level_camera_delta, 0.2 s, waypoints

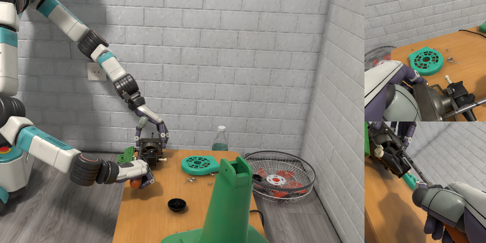R -77 667 975, 50 85 14, 70 -50 51, 0, tips 51 81 73, 19 29 86, 6 29 85, -9 28 80, -23 30 75. L -83 620 1169, -5 88 -47, -100 -8 -5, 73, tips 10 -4 123, 22 -92 122, 4 -92 123, -11 -90 119, -28 -85 106. Camera 951, 2 41 91, 100 -4 0

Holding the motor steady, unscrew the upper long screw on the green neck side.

R506495502500500485500t495501499i500501496m500500500r500500500l500500501 L497506501500500499485t502452487i499533499m499516499r499507500l500500500
